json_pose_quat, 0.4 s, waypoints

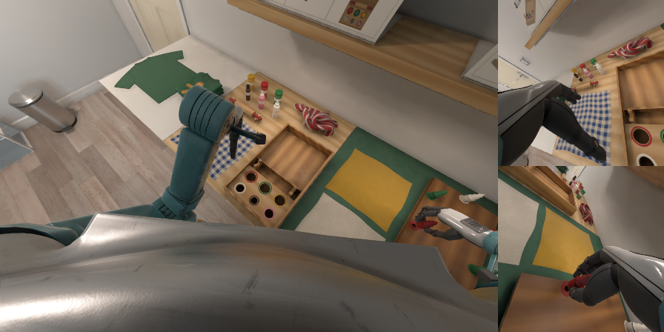R 244 -556 64, 6 -5 -100, 95 32 4, 18, tips 15 30 124, 24 63 125, 7 64 125. L 403 73 238, 0 0 -100, -100 0 0, 96, tips 15 12 123, 21 -106 124, 4 -106 125. Base. Camera 115 6 630, 45 4 -89, 10 -100 0
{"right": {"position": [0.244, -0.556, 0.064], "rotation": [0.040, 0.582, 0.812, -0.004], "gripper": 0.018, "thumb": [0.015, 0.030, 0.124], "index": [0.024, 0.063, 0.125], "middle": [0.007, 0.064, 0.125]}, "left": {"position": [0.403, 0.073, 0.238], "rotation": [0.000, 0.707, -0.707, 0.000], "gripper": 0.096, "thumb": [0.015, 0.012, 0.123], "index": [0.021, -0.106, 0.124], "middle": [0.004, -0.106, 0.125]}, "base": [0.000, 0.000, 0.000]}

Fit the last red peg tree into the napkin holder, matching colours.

{"right": {"position": [0.246, -0.558, 0.058], "gripper": 0.003, "thumb": [0.016, 0.035, 0.123], "index": [0.023, 0.060, 0.124], "middle": [0.007, 0.062, 0.124]}}
